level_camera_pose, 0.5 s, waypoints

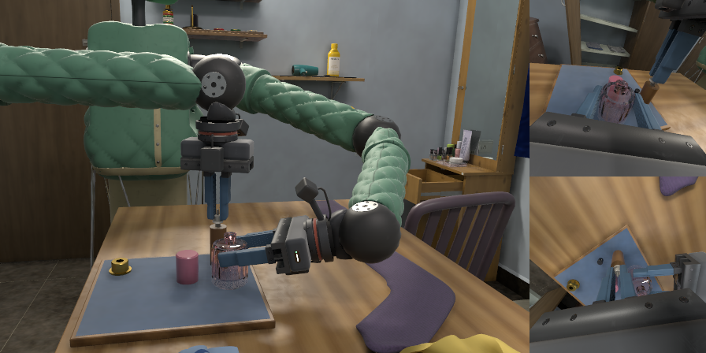R -73 218 689, 0 100 0, 99 0 -15, 10. L -44 259 621, -96 22 15, 15 0 99, 55. Base. Camera 324, 0 22 98, 100 -2 0
R482554422500600500599500485010 L489565405404522515515500599055 B500500500

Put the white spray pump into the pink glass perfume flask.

R483535419500600500599500485008 L489565405404522515516500599045
